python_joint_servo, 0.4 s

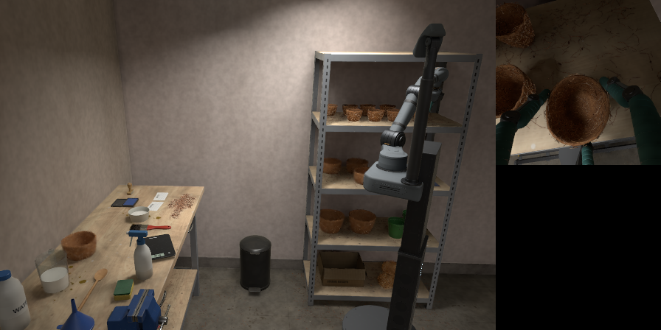R joints 76 35 30 46 -9 103 68, 35 -644 552, 26 -42 -87, -53 -81 24, 102. Torso joints 988. Base. Camera -254 1890 1006, 50 -80 -33, -85 -53 0
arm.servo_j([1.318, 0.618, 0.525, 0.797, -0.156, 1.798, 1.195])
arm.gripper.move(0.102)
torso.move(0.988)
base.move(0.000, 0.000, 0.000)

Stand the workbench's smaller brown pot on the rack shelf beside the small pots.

arm.servo_j([1.265, 0.679, 0.544, 0.848, -0.100, 1.697, 1.200])
arm.gripper.move(0.128)
